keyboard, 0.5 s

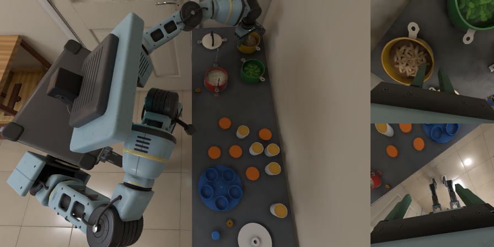R -85 649 220, 0 100 0, -37 0 -93, 110. L 267 879 803, -1 100 0, -82 -1 -57, 31. Base. Camera 943, -6 94 35, 100 6 0

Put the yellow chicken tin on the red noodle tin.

L> a1 f12
